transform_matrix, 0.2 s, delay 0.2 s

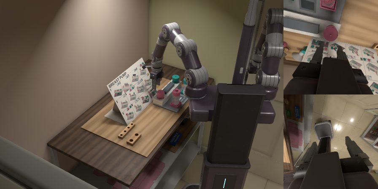R 288 -198 1140, 0 0 -100, 0 -100 0, 94. L 407 406 1012, 1 0 -100, -89 45 -1, 46. Base. Camera -1430 405 2250, 81 4 -58, 5 -100 0
right matrix: 1.000 0.000 -0.001 0.288 0.000 -1.000 0.000 -0.198 -0.001 0.000 -1.000 1.140; gripper: 0.094
left matrix: -0.452 -0.892 0.006 0.407 -0.892 0.452 0.001 0.406 -0.003 -0.005 -1.000 1.012; gripper: 0.046
base: 0.000 0.000 0.000

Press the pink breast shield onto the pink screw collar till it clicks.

right matrix: 1.000 0.000 0.000 0.287 0.000 -1.000 0.000 -0.198 0.000 0.000 -1.000 1.140
left matrix: -0.452 -0.892 0.009 0.406 -0.892 0.452 0.000 0.406 -0.004 -0.009 -1.000 1.013
base: 0.057 -0.010 -0.096
